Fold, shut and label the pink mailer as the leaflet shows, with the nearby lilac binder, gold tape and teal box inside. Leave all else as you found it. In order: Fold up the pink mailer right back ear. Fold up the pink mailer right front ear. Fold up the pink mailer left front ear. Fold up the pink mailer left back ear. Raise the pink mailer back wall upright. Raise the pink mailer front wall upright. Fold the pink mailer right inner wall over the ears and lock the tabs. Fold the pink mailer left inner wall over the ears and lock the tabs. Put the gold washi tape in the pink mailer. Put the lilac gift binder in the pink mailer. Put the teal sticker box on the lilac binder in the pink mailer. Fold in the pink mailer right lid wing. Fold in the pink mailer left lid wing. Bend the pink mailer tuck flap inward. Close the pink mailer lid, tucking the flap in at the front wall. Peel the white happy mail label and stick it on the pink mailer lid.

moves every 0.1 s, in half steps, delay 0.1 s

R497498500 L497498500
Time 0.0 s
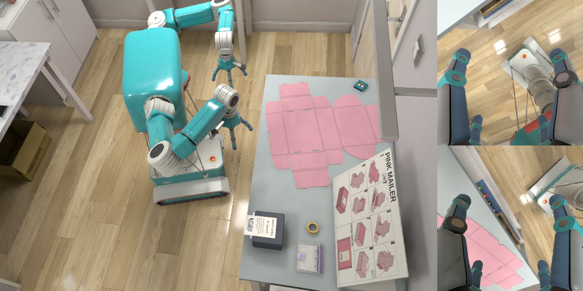C557 R477784446500600500489500599126t500427623i572500623m500572623r428500623e425746398 L474801534500600500512500401126t500573623i573500623m500427623r427500623e469764604

R497492500 L497492500
R497480500e503492497 L497480500e496476501
R497464500e504478496 L500464500e493454501
R497454500e503466497 L499452499e490444501
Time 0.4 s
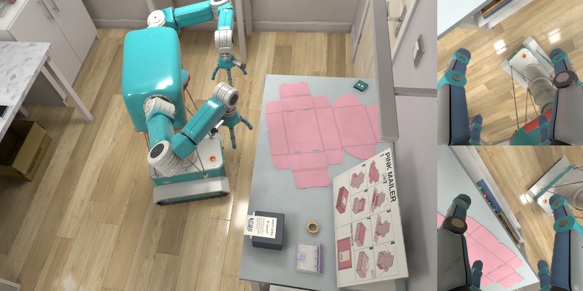C557 R477780446500600500489500599126t500427623i572500623m500572623r428500623e426744398 L474797534500600500512500401126t500573623i573500623m500427623r427500623e469759604

R497444500e506464500 L497444500e492444500
R500448500e504466499 L499450501e493450501
R500456500e501464499 L500456500e493452501
R500460500e501466499 L499462499e494456500
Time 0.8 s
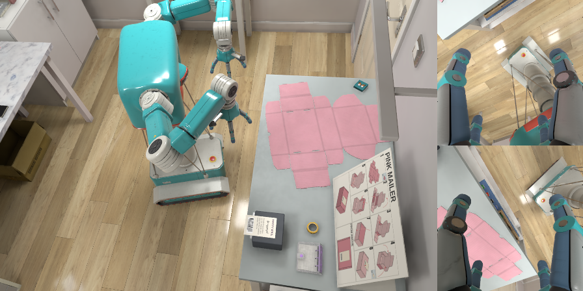C557 R477770446500600500489500599126t500427623i572500623m500572623r428500623e427738398 L474788534500600500512500401126t500573623i573500623m500427623r427500623e467750604

R497458500e501466499 L497458500e494456500
R497460500e501466499 L497460500e496458501
R500458500e504466499 L500458500e496456501
R500458500e504468499 L500456500e494454500
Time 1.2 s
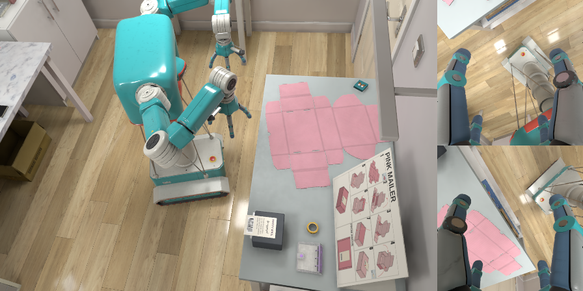C557 R477762446500600500489500599126t500427623i572500623m500572623r428500623e427730398 L474780534500600500512500401126t500573623i573500623m500427623r427500623e466741604

R500462500e504472499 L500462500e496458501
R499474501e504478496 L499476501e497466503
Re504492496
R499498499
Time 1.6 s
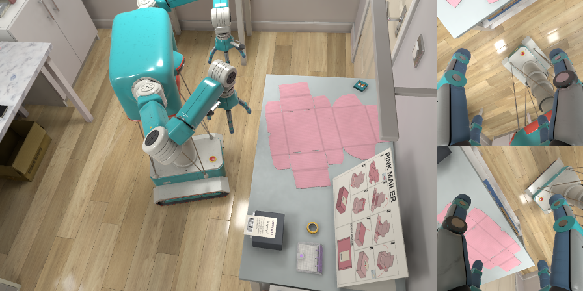C557 R477755446500600500489500599126t500427623i572500623m500572623r428500623e428724398 L474773534500600500512500401126t500573623i573500623m500427623r427500623e465732605

L499498499
hold
hold
R499496501 B500500499
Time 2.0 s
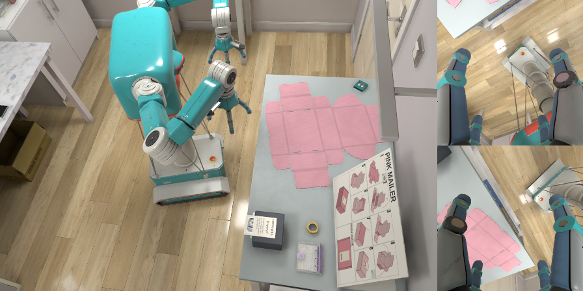C557 R477756446500600500489500599126t500427623i572500623m500572623r428500623e428724397 L474774534500600500512500401126t500573623i573500623m500427623r427500623e465731605

B499500493
B498500482
B497500469
R493496496 L494496497 B496499458
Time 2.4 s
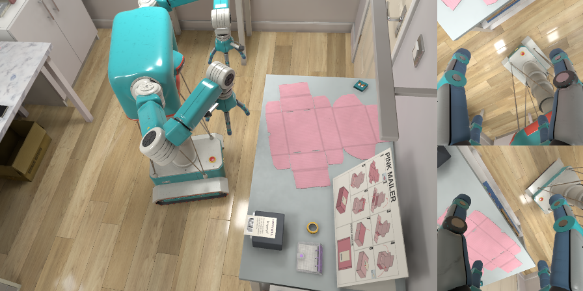C557 R474756444500600500493500600126t500427623i572500623m500572623r428500623e425724397 L474774532500600500509500400126t500573623i573500623m500427623r427500623e466731603

B495498449
B495496441
R500498500 B494495431
L499498499 B494494424
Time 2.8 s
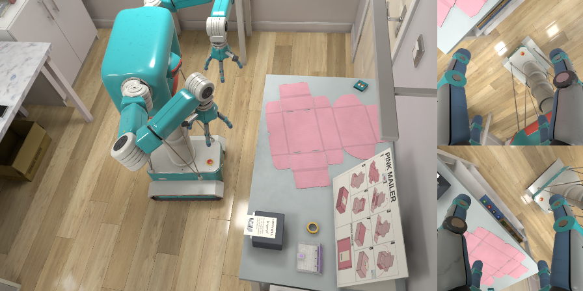C557 R457756433500600500507500600126t500427623i572500623m500572623r428500623e404724394 L470773520500600500494500400126t500573623i573500623m500427623r427500623e472731593

B493491420
R499498499 B493489416
B492487414
B492485413
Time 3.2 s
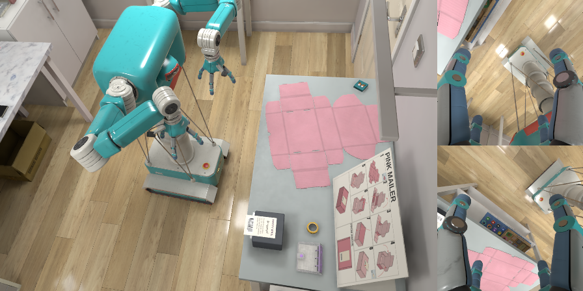C557 R431756421500600500529500596126t500427623i572500623m500572623r428500623e371724395 L462773504500600500473500404126t500573623i573500623m500427623r427500623e480731575

B492482416
B493480417
L500498497 B495478422
B496476427
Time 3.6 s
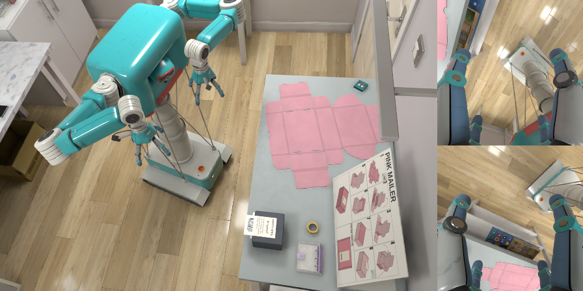C557 R404756417500600500547500588126t500427623i572500623m500572623r428500623e340724403 L451773491500600500454500411126t500573623i573500623m500427623r427500623e484731557

B498474439
R503498500 B500473448
B502472461
L501498501 B503470482
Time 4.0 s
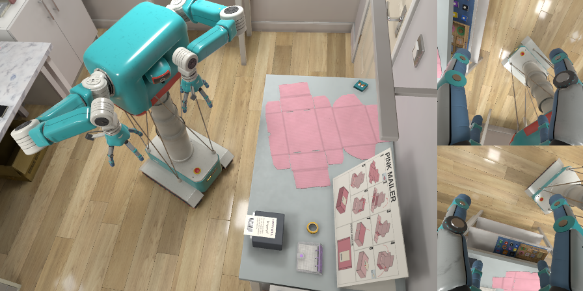C557 R383755416500600500561500579126t500427623i572500623m500572623r428500623e316724414 L442773482500600500440500420126t500573623i573500623m500427623r427500623e484731540

R504498501 B505469494
B513469496
B526468495
B539468494
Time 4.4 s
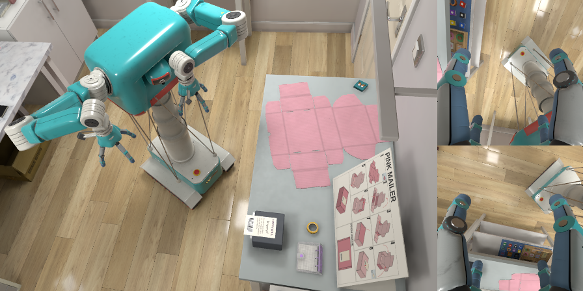C557 R378755415500600499566500575126t500427623i572500623m500572623r428500623e310724418 L440773477500600500435500424126t500573623i573500623m500427623r427500623e486731532

B549469488
B558470481
B564469478
B566469476
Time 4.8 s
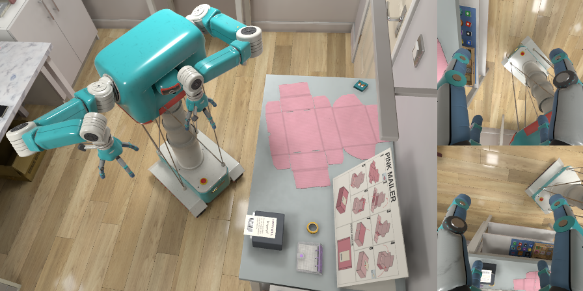C557 R381755401500600500573500568126t500427623i572500623m500572623r428500623e313724411 L450773456500600500428500431126t500573623i573500623m500427623r427500623e499731509

B565469476
B560469480
B553469487
B544468494
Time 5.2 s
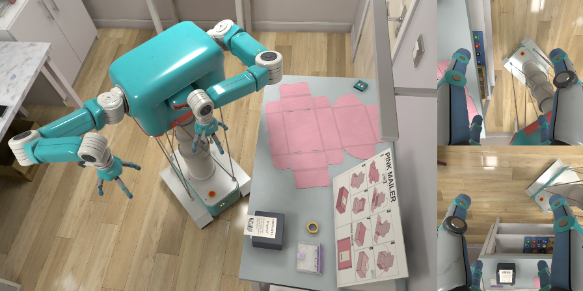C557 R384756384500600500581500558126t500427623i572500623m500572623r428500623e317724404 L459773430500600500420500441126t500573623i573500623m500427623r427500623e514731476

B531468503
B516467513
R496494507 B507466525
B505467530
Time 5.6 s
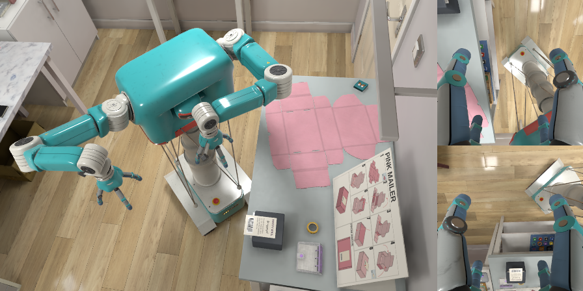C557 R386756376500600500583500556126t500427623i572500623m500572623r428500623e319724399 L463773420500600500418500443126t500573623i573500623m500427623r427500623e520731460

B507468534
R503500497 L503500497 B509468552
B512469570
R503496503 B514471582
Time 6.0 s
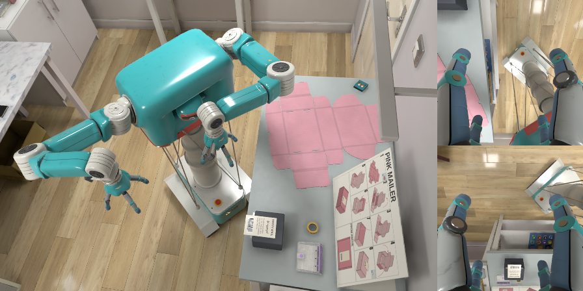C557 R394756372500600500580500560126t500427623i572500623m500572623r428500623e326724391 L468773420500600500421500439126t500573623i573500623m500427623r427500623e523731463

L503498500 B516473591
B518475600
R501498501 B519478604
R504498501500498500500 L501498501 B520480607
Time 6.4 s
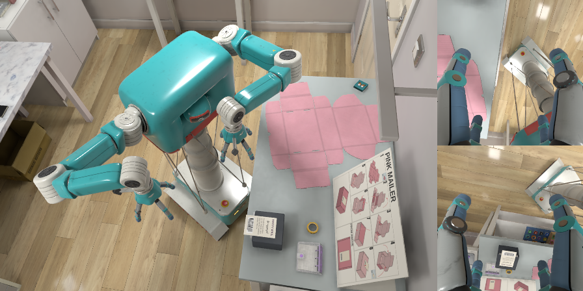C557 R425755362500600500565500576126t500427623i572500623m500572623r428500623e356724364 L487773425500600500436500423126t500573623i573500623m500427623r427500623e532731480

L501498501500498500500 B521483608
B522486607
B522489605
B521491599
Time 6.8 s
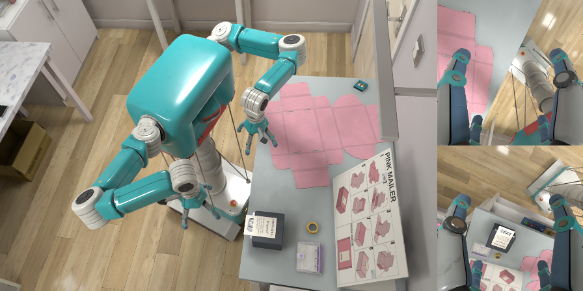C557 R456755359500600500548500588126t500427623i572500623m500572623r428500623e383724349 L503773433500600500454500411126t500573623i573500623m500427623r427500623e536731493

B520494588
B519496575
R497498500 B517499562
L499498499 B513500548
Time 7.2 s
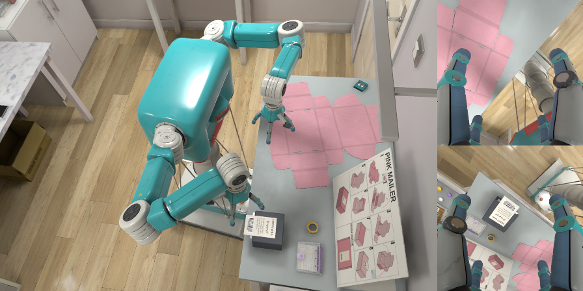C557 R487755362500600500528500596126t500427623i572500623m500572623r428500623e419724337 L518773445500600500473500404126t500573623i573500623m500427623r427500623e537731512

L497498500500502500500 B510502533
R494496500500502500500 B506503517
L496496499
R492496500
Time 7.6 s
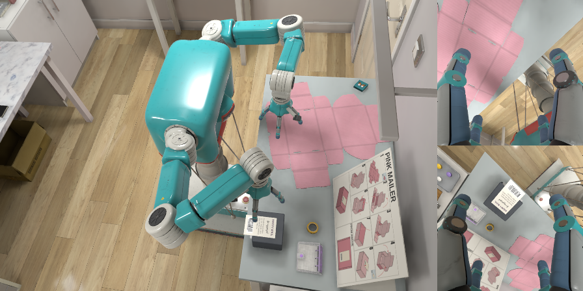C557 R499756365499600500521500598126t500427623i572500623m500572623r428500623e437724334 L524774450500600500480500402126t500573623i573500623m500427623r427500623e537731519

hold
hold
hold
hold
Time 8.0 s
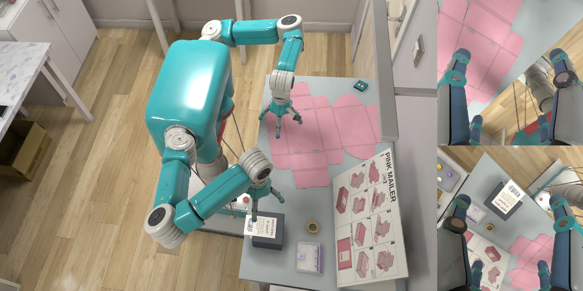C557 R499756365500600500521500598126t500427623i572500623m500572623r428500623e437724334 L524773450500600500480500402126t500573623i573500623m500427623r427500623e537731519

hold
R499498501500488500500t500508500i492500500m500492500r508500500 L503502506500502500500t500492500i491500500m500509500r509500500 B500500500
R500498500500476500500t500512500i488500500m500488500r512500500 L508508511500504500500t500488500i488500500m500512500r512500500
R499498501500472500500t500511500i489500500m500489500r511500500 L510510513500506500500t500489500i489500500m500511500r511500500
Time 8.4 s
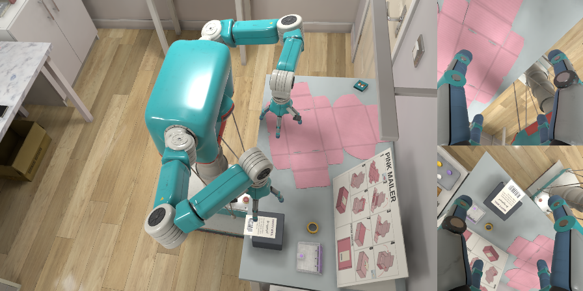C557 R499756365500600500515500599123t500432624i568500624m500568624r432500624e437724334 L524774450500600500479500402122t500568624i568500624m500432624r432500624e537731520

R497496500500466500500t500509499i490500499m500490499r510500499 L510512516500508500500t500491499i490500499m500510499r510500499
R497496500500440500500t500506500i491500500m500491500r509500500 L520522526500512500500t500494500i489500500m500511500r511500500
R499498501500412500500t500505500i496500500m500496500r504500500 L531532537500516500500t500495500i489500500m500511500r511500500
R499498501500396500500t500501500 L538538544500520500500t500495500i489500500m500511500r511500500
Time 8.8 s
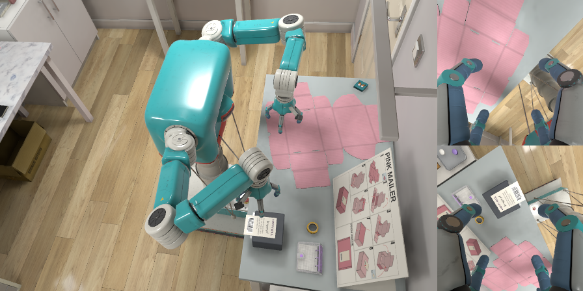C557 R499755365499600500479500598098t500443623i555500623m500555623r445500623e437724334 L528778455500600500472500404097t500557623i554500623m500446623r446500623e539734524

R499498501500394500500t500506501i484500500m500484500r516500500 L537538545500522500500t500494500i495500500m500505500r505500500
R499498499501394499500t500499500i498500500m500498500r502500500 L535540544500520500500t500492500i496500500m500504500r504500500
R499498499501394499500t500504500i493500500m500493500r507500500 L535540544499520499500t500497500i499500500m500501500r501500500
R497496500500394500500t500500499i506500499m500506499r494500499 L537540545499520499500t500493500i483500498m500517498r517500498
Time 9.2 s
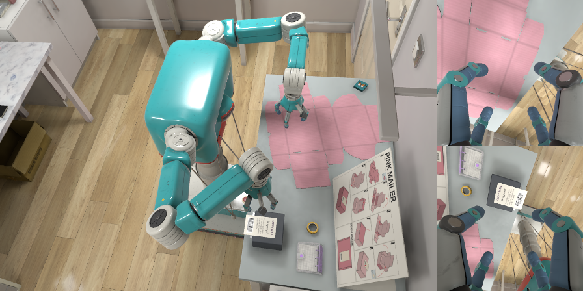C557 R499756365500600500416500555088t500446624i548500624m500548624r452500624e438725334 L536788464500600500458500409082t500549623i547500623m500453623r453500623e542740534

R499496501500398500500e500498500 L537538545500520500500t500500499i498500500m500502500r502500500
R499498501500414500500 L537538543500520500500t500498500i497500500m500503500r503500500
R499500501500434500500t500505500i495500500m500495500r505500500 L537538543500520500500t500499500i506500500m500493500r493500500
R508506511501454499500t500514500i488500500m500488500r512500500 L535540544501522499500i504500500m500496500r496500500
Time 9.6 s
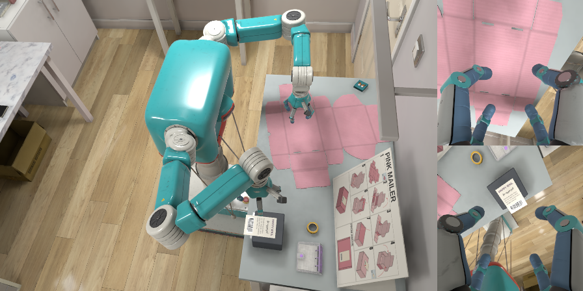C557 R499756365499600500401499489091t500447623i552500623m500552623r448500623e438725334 L544797474500600500445500417074t500547623i541500623m500459623r459500623e543746545

R521516521501470499500i488500500m500488500r512500500 L535538544501522499500
R535526533501472496500t500510500i488500500m500488500r512500500 L537538543500520500500
R542532540503466494500t500500499i498500500m500498500r502500500 L538538544500518500500i501500500m500499500r499500500
R546536544503462494500t500510498i484500497m500484497r516500497 L537540545500520500500
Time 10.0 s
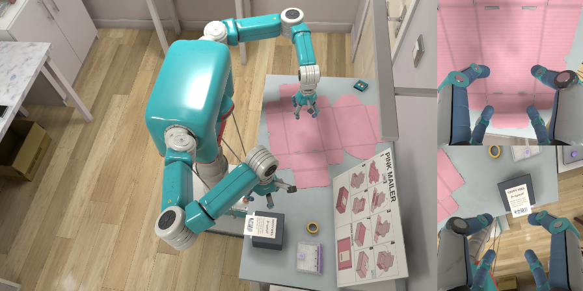C557 R506761371502600501408502460064t500461623i539500623m500539623r461500623e446728333 L554807484500600500431500428076t500545623i544500623m500456623r456500623e542752555

R548536543501462496500t500503500i497500500m500497500r503500500 L535540544500520500500
R548536543503462497500t500504500i498500500m500498500r502500500 L537538543499520499500
R546536544504462496500t500509498i486500496m500486496r514500496e557520512 L535536541499520499500
R546536544503462494500t500500501i501500501m500501501r499500501e557522514 L530532535500518500500
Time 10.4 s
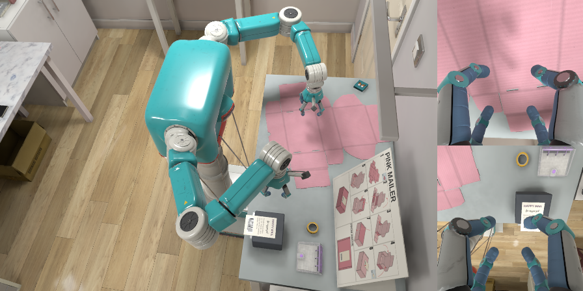C557 R516769379503600504421504438055t500465622i533500623m500533623r467500623e457732334 L561815493500600500422500438076t500545623i545500623m500455623r455500623e541755561

R546534544503462494500i503500501m500503501r497500501e555522516 L521522527500512500500
R546536544503462494500 L511510514
R546536544503462494500
R546536544503462494500
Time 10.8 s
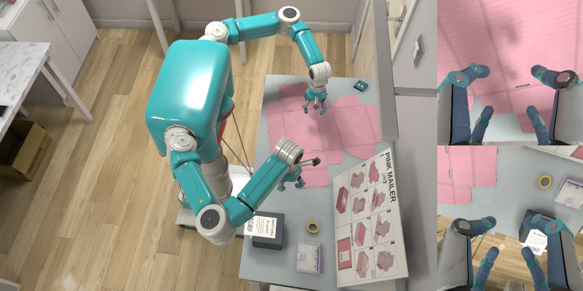C557 R527777389505600506442508419054t500466623i533500623m500533623r467500623e469737338 L565819497500600500417500444076t500545623i545500623m500455623r455500623e540758565

R548536543503462494500
R548536543501462496500
R546536544501462496500
R546534544503462494500
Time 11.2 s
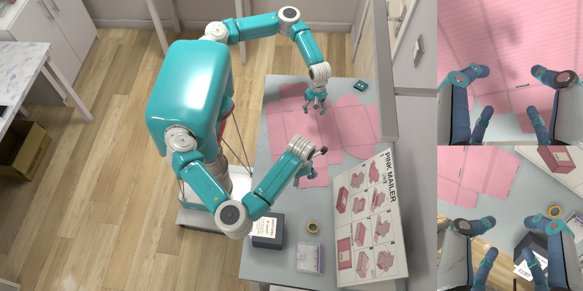C557 R539787399505599510472511405055t500465623i534500623m500534623r466500623e483745345 L565819497500600500418500443076t500545623i545500623m500455623r455500623e540758565

R548536543503462494500
R548536543503462494500
R546536544503462494500
R546534544503462494500
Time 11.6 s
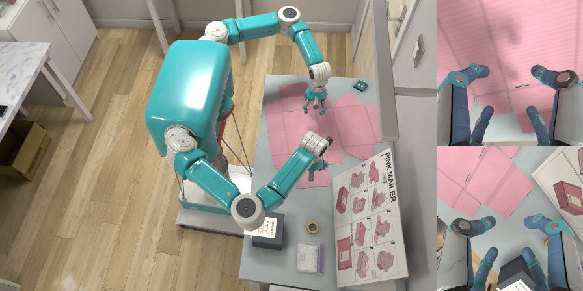C557 R548794407505599513496513401055t500465623i534500623m500534623r466500623e491749351 L565819497500600500418500443076t500545623i545500623m500455623r455500623e540758565

R548534545503460494500
R549536544503460494500
R548536543503462494500
R548534543503462494500
